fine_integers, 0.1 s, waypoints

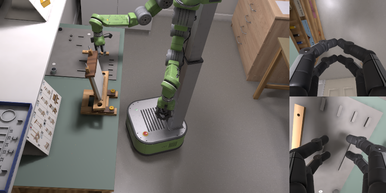R 443 -157 120, -8 8 -99, -5 99 9, 32, tips 19 -24 147, 18 24 147, -18 24 147, -18 -24 147. L 240 502 209, 0 0 -100, -88 47 0, 0, tips 19 6 146, 18 -7 146, -18 -7 146, -18 6 146. Base. Camera 787 1432 1579, -27 -60 -76, -95 30 10
44274,-15683,12021,808,-30645,-1324,3212,1868,-2414,14655,1842,2398,14664,-1842,2377,14668,-1842,-2370,14673,24020,50179,20891,16159,-26900,-3,0,1881,553,14576,1842,-743,14636,-1842,-685,14595,-1842,598,14572,0,0,0

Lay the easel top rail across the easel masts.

43057,-25880,8082,-3971,-30856,1444,3239,1866,-2435,14661,1842,2438,14610,-1842,2365,14635,-1842,-2445,14599,24017,50156,20905,16066,-26983,11,0,1882,283,14441,1842,-381,14449,-1842,-361,14429,-1842,280,14445,-16,6,4
